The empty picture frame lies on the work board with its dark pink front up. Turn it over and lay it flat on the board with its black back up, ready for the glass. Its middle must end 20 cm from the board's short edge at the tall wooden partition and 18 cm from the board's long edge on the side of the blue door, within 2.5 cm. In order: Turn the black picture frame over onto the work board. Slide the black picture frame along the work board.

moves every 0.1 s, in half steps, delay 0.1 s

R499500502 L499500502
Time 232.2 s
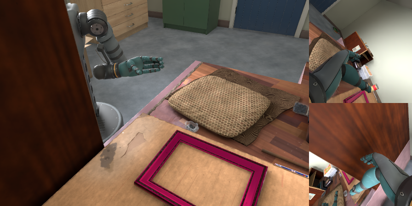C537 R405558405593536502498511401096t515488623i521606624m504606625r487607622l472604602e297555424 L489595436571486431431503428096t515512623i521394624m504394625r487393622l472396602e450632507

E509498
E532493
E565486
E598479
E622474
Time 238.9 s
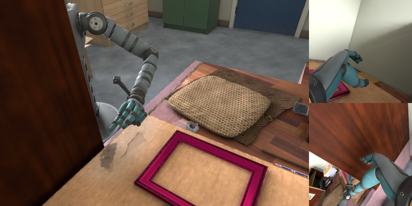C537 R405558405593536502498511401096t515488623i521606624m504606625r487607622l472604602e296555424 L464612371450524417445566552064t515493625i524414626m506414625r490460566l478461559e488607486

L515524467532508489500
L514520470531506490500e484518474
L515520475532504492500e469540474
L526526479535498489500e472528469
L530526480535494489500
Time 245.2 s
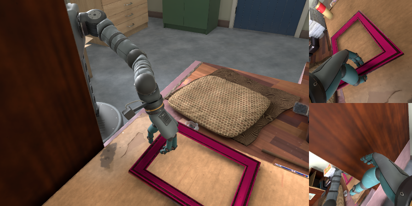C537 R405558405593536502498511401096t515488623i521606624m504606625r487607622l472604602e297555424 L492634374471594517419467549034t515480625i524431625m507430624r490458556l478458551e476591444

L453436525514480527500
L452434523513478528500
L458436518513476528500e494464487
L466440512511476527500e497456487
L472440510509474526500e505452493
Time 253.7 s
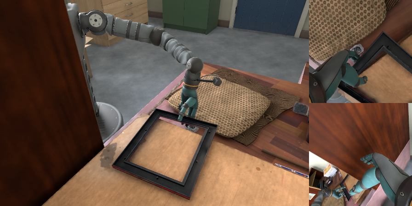C537 R405558405593536502498511401096t515488623i521606624m504606625r487607622l472604602e296555424 L519646414449561439461421454049t515484624i524416624m506423625r491460564l478461557e497586488

L512496524503500497500i500506501r499500501l500500502
L513490523503500497500
L512484521503500497500r500500501
L507480515
L503478510
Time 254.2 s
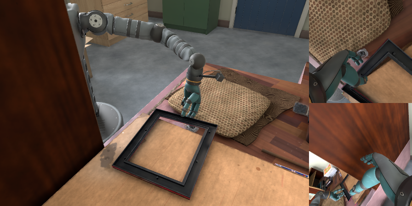C537 R405558405593536502498511401096t515488623i521606624m504606625r487607622l472604602e296555424 L523644420450564441459423451046t515484624i524423625m506423625r490460566l479461559e498582491

L499484506
hold
hold
hold
L515498493499494498500
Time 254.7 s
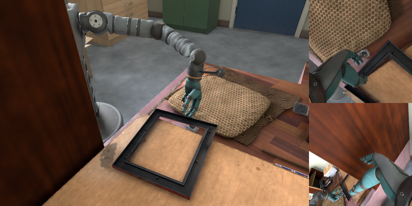C537 R405558405593536502498511401096t515488623i521606624m504606625r487607622l472604602e296555424 L524642421450564442459423451046t515484624i524423625m506423625r490460566l479461559e499580492

L531498488499488498500
L537498485500482500500
L536496484500476500500
L526496484500470500500
L513498484502468499500
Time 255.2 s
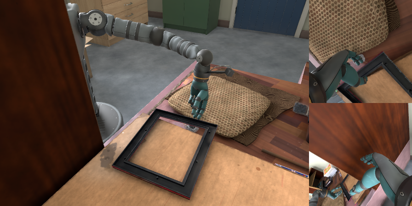C537 R405558405593536502498511401096t515488623i521606624m504606625r487607622l472604602e296555424 L533641417460564434467423445046t515484624i524423625m506423625r490460566l479461559e498585485

L498498481502470499500
L485498476499474498500
L481498467499484498500
L480498460500492500500
L480498457e493506462
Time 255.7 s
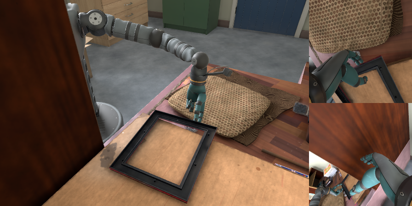C537 R405558405593536502498511401096t515488623i521606624m504606625r487607622l472604602e296555424 L531641409476564427480423439046t515484624i524423625m506423625r490460566l479461559e497586483

L481498461500496500500
L484498467
L486500473500496500500
L488498476
L489498480497498500500
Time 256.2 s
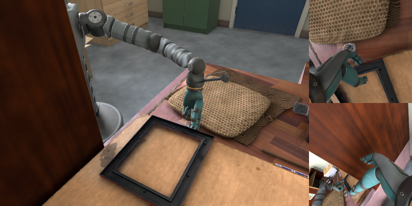C537 R405558405593536502498511401096t515488623i521606624m504606625r487607622l472604602e296555424 L528641399479565427483424438046t515484624i524423625m506422625r490460566l479461559e495588475

L492498491
L496498498500500500500
L498498501
hold
L501496504t500503500i500497500m500497500
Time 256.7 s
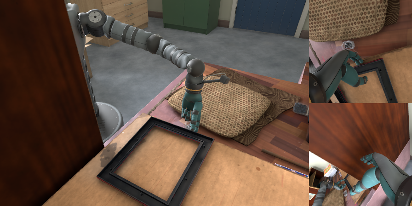C537 R405558405593536502498511401096t515488623i521606624m504606625r487607622l472604602e296555424 L527641397479564426483424438046t515484624i524423625m506423625r490460566l479461559e494588472

L508486519497502500500t500509500i500491500m500491500
L516472536496504501500t500514500i500486500m500486500
L519454549494504502500t500514500i500487500m500487500
L514438553494504502500i500492500
L510428551494504502500
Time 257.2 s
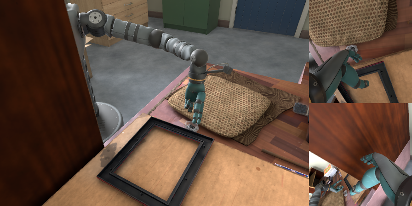C537 R405558405593536503498511401096t515488623i521606624m504606625r487607622l472604602e296555424 L530634405477562425482421441076t515499624i524408625m506408625r490460566l479461559e497585480

L504424546494504502500
L500428541496504501500
L498432535
L496440529498502501500
L495448522496502501500
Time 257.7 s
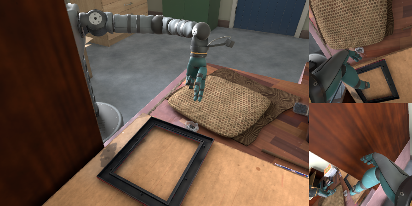C537 R405558405593536502498511401096t515488623i521606624m504606625r487607622l472604602e296555424 L531614416474558423481419445080t515501624i524406626m506406625r490460566l479461559e499574493

L496470514
L497488505500502500500
L498498501
hold
hold
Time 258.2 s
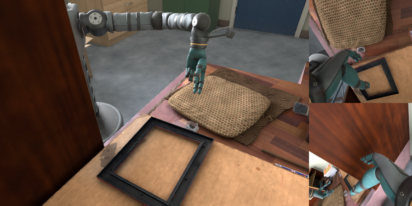C537 R405558405593536502498511401096t515488623i521606624m504606625r487607622l472604602e296555424 L531609419473558423481418446080t515501624i524406626m506406625r490460566l479461559e499571495

hold
hold
hold
hold
hold
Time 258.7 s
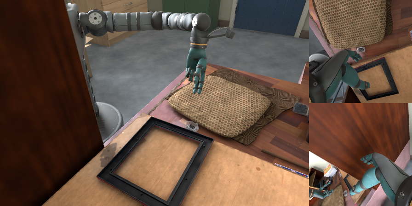C537 R405558405593536502498511401096t515488623i521606624m504606625r487607622l472604602e296555424 L531609419473558423481418446080t515501624i524406626m506406625r490460566l479461559e499571495

hold
hold
hold
hold
hold
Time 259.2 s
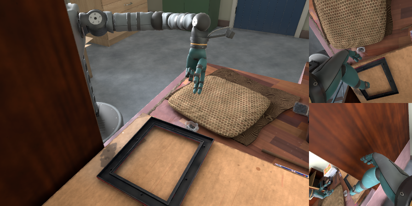C537 R405558405593536502498511401096t515488623i521606624m504606625r487607622l472604602e296555424 L531609419473558423481418446080t515501624i524406626m506406625r490460566l479461559e499571495

done
